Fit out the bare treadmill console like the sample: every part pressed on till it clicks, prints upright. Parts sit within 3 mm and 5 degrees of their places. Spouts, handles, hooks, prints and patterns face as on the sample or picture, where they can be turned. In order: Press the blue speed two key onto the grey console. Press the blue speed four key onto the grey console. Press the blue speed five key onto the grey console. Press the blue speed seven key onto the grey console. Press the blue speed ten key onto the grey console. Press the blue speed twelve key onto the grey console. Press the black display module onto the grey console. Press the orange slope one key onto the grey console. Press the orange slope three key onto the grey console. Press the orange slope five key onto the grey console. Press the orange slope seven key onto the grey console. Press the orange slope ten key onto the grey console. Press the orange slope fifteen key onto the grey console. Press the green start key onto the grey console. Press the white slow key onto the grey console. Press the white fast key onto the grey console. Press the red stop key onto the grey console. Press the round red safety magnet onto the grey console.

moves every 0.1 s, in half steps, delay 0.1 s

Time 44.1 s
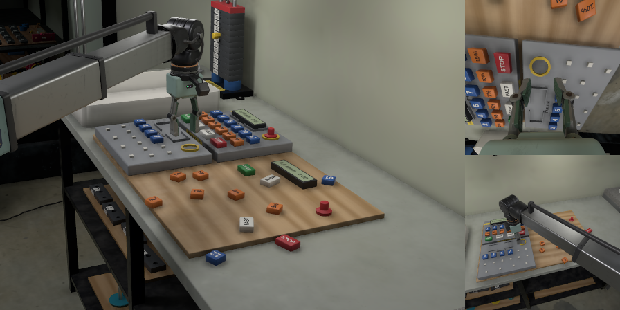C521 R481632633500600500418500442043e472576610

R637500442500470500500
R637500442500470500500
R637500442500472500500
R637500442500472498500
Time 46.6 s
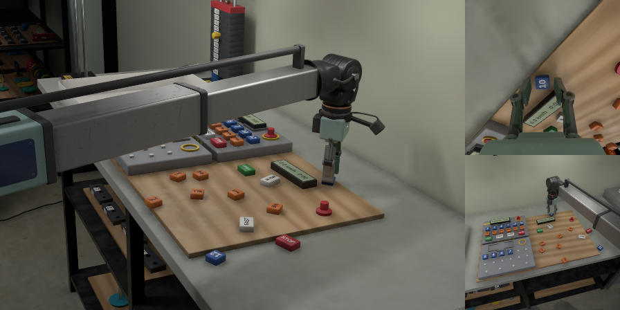C521 R560645600500600500466500406043e542588583

hold
hold
R500502500500500500460
R500502500500500500460
R500500500500500500460
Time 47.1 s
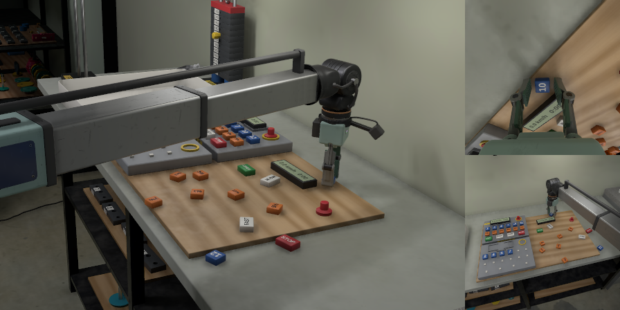C521 R560646600500600500466500406043e542589583

R500500500500500500460
hold
hold
R500484500
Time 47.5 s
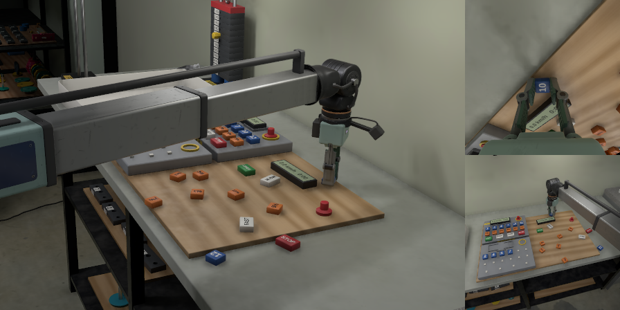C521 R560646600500600500466500406026e542589583

R500456500
R488430504500502500500
R467418511500508500500
R434428522500514500500
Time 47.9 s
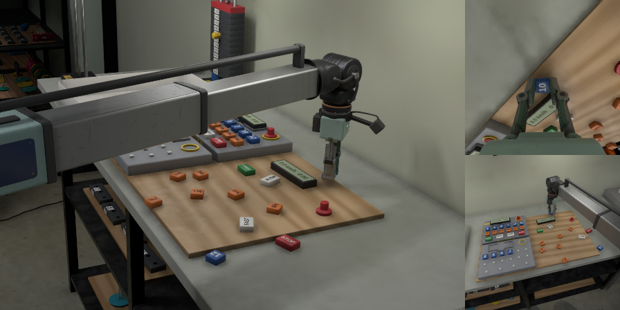C521 R559637601500600501465500406026e540581583

R400450533498522500500
R375472543498528500500
R361486545500532500500
R357496547500534500500
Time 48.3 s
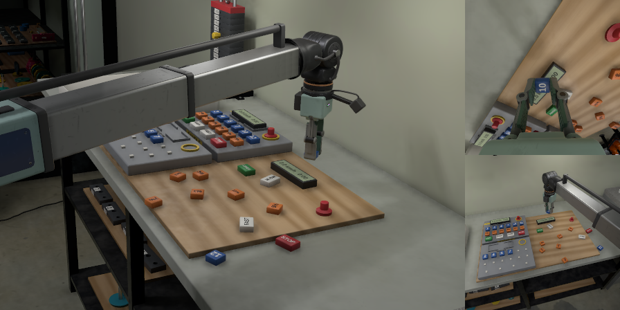C521 R544631605500600500455500411026e524576588

R355500547500534500500
R355500547500532500500
R356500549500532500500
R355500547500532500500
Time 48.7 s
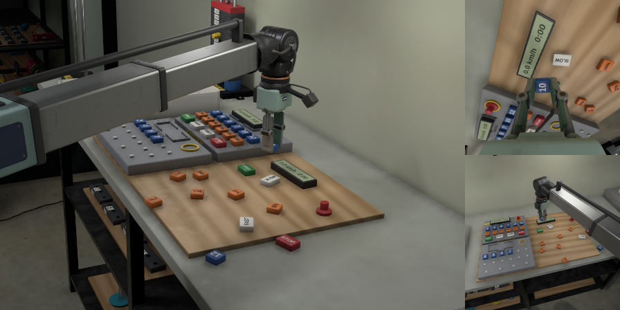C521 R521631613500600500440500420026e503576594

R355500547500534502500
R355500547500534502500
R355500547500532502500
R355500547500532500500
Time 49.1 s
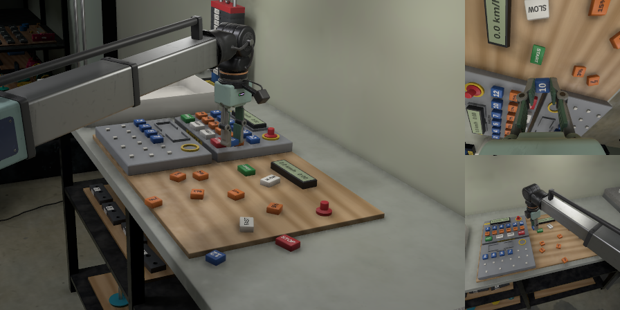C521 R499631620500600500426500433026e482576600

R355500547500532500500
R363500546500532500500
R375500543500530500500
R398504533500526502500
